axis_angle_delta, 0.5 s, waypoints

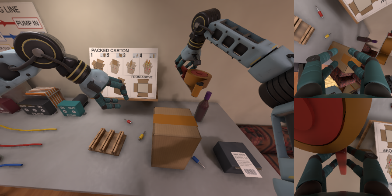R 624 -301 348, 41 -4 -91, 10 99 0, 15, tips 18 -17 131, 19 14 130, -19 14 129, -19 -17 131. L 451 31 320, 19 -58 -79, 25 -75 61, 24, tips 19 20 131, 19 -20 131, -19 -20 131, -19 20 131. Base. Head -10 35. Camera 145 -16 532, 80 -14 -58, -17 -98 0

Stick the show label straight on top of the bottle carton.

right position: -0.3 0.0 0.3; rotation: -0.25 0.97 0.00 0.4; gripper: 0.0; thumb: 0.0 2.6 -1.4; index: 0.0 -3.7 -2.5; middle: 0.0 -3.3 -2.0; ring: 0.0 4.0 -2.6
left position: -0.3 0.0 0.1; rotation: -0.06 -0.99 -0.10 0.2; gripper: 2.3; thumb: 0.0 -0.1 0.0; index: 0.0 0.0 0.0; middle: 0.0 0.0 0.0; ring: 0.0 0.0 0.0
base: 4.3 -0.5 3.6
